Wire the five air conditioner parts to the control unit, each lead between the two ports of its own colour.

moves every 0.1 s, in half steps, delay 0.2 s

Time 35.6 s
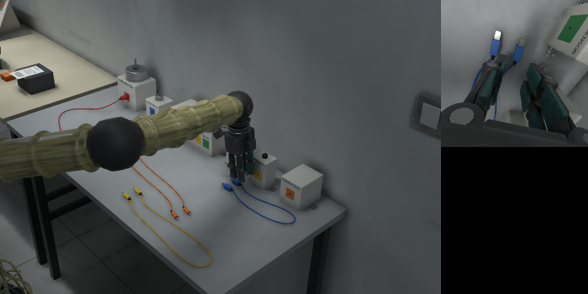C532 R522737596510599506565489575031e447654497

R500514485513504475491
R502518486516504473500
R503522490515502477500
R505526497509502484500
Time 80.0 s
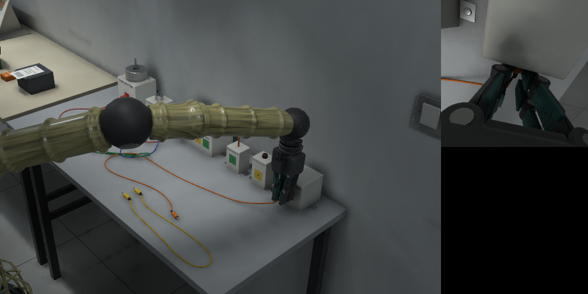C532 R550739569495600495568500427023e450652516

R498496501
R496488499
R493478496500502500500
R483468495500508500500
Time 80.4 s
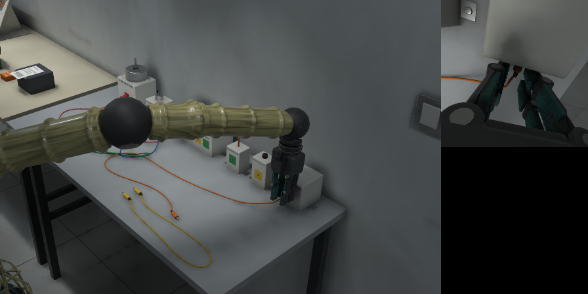C532 R550738568495600495568500427023e450651515

R466466494500518500503
R440476493501536498500
R415488492501552498505
R396498491501564498500e460450430
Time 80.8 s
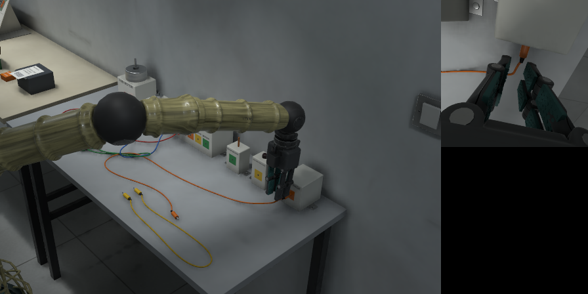C532 R542732567495600496556500417023e446644509

R388506493500570500507e455452431
R383510494502574501500e451448440
R383508494500576500500e449446452
R383506496500574500500
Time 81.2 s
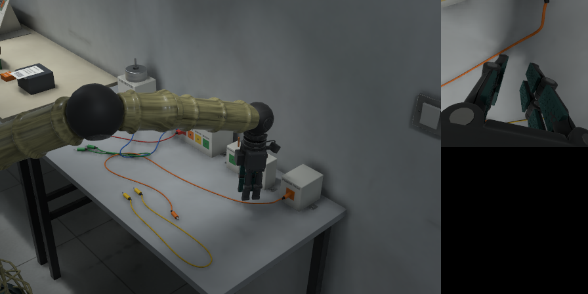C532 R519733566495600500509500400030e436632494

R383508496500574500505
R383510494500574500500e441434487
R386508492500574500500e442432498
R390508493499572502500e442430513
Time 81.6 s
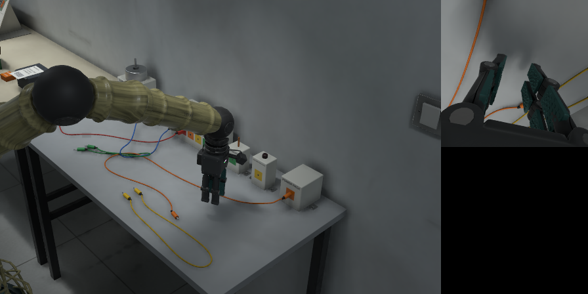C532 R494736565497600502454501411035e423618488

R398506494498566501500e445432526
R423506494498550501503
R451502496499532502500
R478502498499516502500
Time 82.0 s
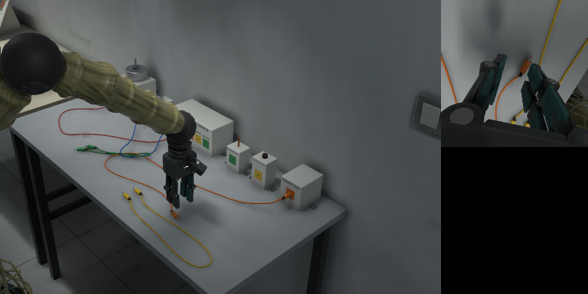C532 R473737563499600503418501442038e411604492

hold
hold
hold
hold
